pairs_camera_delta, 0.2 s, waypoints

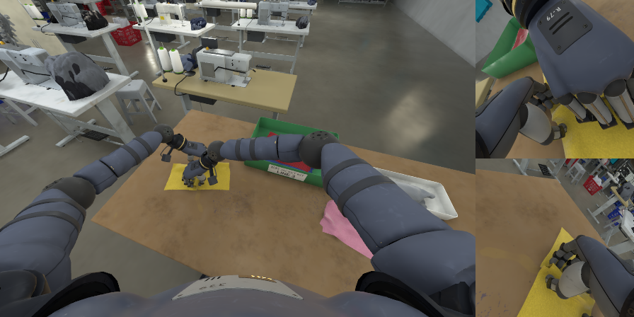R -177 110 684, -3 61 79, -100 5 -7, 20, tips 16 34 123, 21 68 125, 4 69 125, -13 65 121, -28 68 109. L -171 28 747, 2 61 79, -100 8 -4, 37, tips 15 -20 124, 21 -73 125, 4 -72 125, -13 -72 122, -27 -74 109. Base. Head 0 52. Camera 621, 0 -62 -79

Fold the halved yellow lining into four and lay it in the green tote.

R: position x=+2 y=+3 z=+5 rotation rx=-0.3 ry=+0.4 rz=-0.3 grip=+12 thumb thumb_x=-1 thumb_y=-11 thumb_z=+2 index index_x=+0 index_y=+3 index_z=+1 middle middle_x=+0 middle_y=+2 middle_z=+0 ring ring_x=+0 ring_y=+6 ring_z=+0 little little_x=+0 little_y=+6 little_z=+0 | L: position x=-2 y=+3 z=+4 rotation rx=-0.3 ry=+0.1 rz=-0.1 grip=-23 thumb thumb_x=+2 thumb_y=-20 thumb_z=-4 index index_x=-1 index_y=+10 index_z=-2 middle middle_x=+0 middle_y=+5 middle_z=-1 ring ring_x=+0 ring_y=+3 ring_z=+0 little little_x=+0 little_y=+3 little_z=+0 | base forward=+0 left=+0 turn_left=+0.0
